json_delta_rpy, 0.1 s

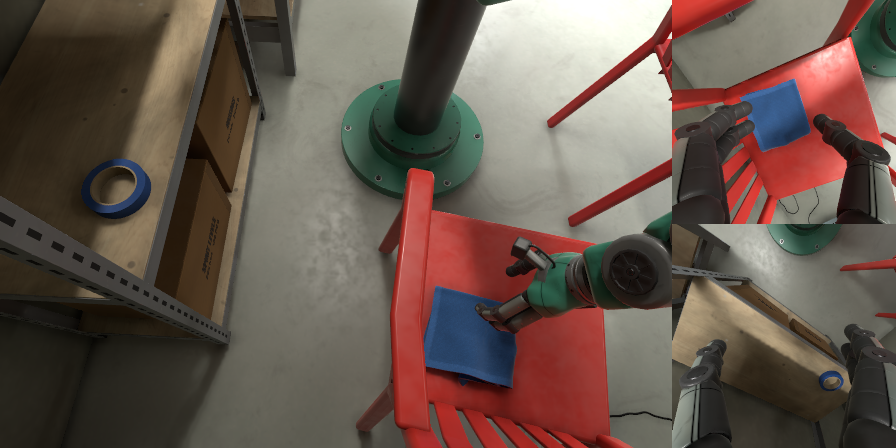R 533 0 910, 0 0 -100, -30 95 0, 126, tips 0 -75 146, 12 74 147, -12 74 147. L 272 710 645, 19 -21 -96, -83 -55 -4, 67, tips 0 42 146, 12 -42 147, -12 -41 147. Camera 567 764 1226, -13 -38 -91, -95 31 1

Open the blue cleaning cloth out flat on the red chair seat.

{"left": {"position": {"x": 3.7, "y": 1.4, "z": -10.2}, "rotation": {"roll": 1.9, "pitch": 0.2, "yaw": -6.1}, "grip": 0.42, "thumb": {"thumb_x": 0.0, "thumb_y": -2.0, "thumb_z": 0.0}, "index": {"index_x": 0.0, "index_y": 2.8, "index_z": 0.0}, "middle": {"middle_x": 0.0, "middle_y": 3.1, "middle_z": 0.0}}}
